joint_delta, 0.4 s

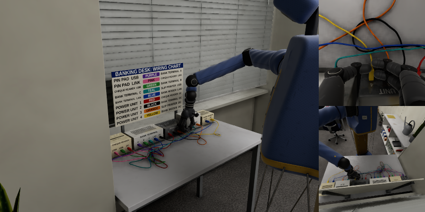R joints 91 64 -111 103 -63 -5 62, 706 -472 30, 9 7 -99, 40 91 10, 1, tips 0 -12 159, 15 8 159, -15 16 160. Torso joints 745. Camera 118 1081 721, 44 -85 -29, -89 -45 -2

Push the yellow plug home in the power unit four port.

R501495502490497506496499t500503498i500498499m500493498
